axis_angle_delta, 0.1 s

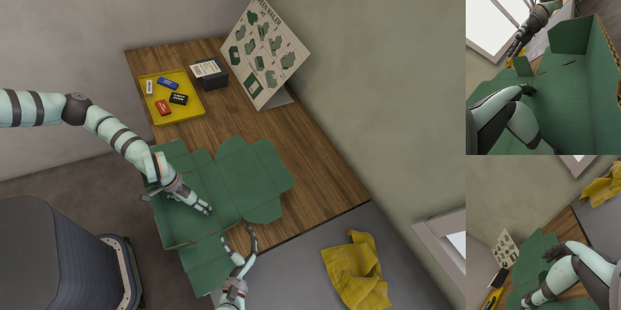R 608 -153 876, 3 100 2, 97 -3 -25, 72, tips 13 -4 104, 18 80 105, 3 81 105. L 520 4 778, 1 -1 -100, -71 71 -1, 81, tips 13 31 89, 18 -110 90, 3 -112 90. Base. Camera 446 -250 1557, 32 42 -85, 90 -41 14

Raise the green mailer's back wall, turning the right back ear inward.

right position: 0.3 0.2 -0.2; rotation: -0.07 1.00 0.05 0.1; gripper: 6.5; thumb: 0.0 0.7 0.0; index: 0.0 -0.4 0.1; middle: 0.0 -0.3 0.0
left position: -0.1 0.3 -0.9; rotation: 0.59 0.81 0.02 2.0; thumb: 0.1 -0.1 0.1; index: 0.0 0.0 0.0; middle: 0.0 1.7 0.8
base: 0.0 0.0 0.0
